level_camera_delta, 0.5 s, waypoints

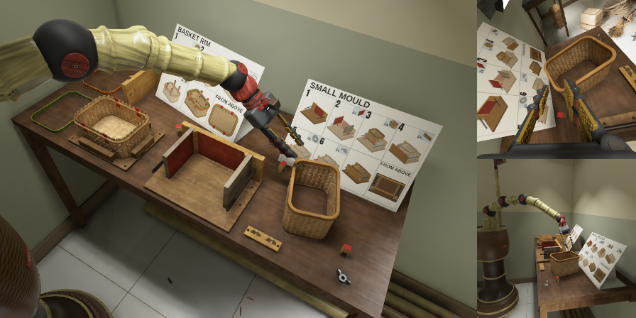R 210 704 685, 69 67 -26, -58 31 -75, 35. Base. Camera 869, 5 75 66, 100 -6 0

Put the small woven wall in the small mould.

R546512499462452503500 B500500500
